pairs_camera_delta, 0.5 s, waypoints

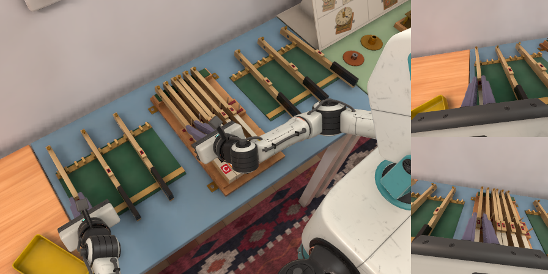R -33 -27 1093, -48 -29 83, 82 -49 30, 17. L -336 166 1002, -47 -27 84, 82 -49 31, 13. Base. Camera 1870, 0 -53 -85

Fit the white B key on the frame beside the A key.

R: position x=+33 y=-34 z=-8 rotation rx=+0.0 ry=-0.1 rz=-0.2 | L: position x=+36 y=-57 z=-42 rotation rx=+0.1 ry=+0.0 rz=+0.1 grip=-13 | base forward=+0 left=+0 turn_left=+0.0
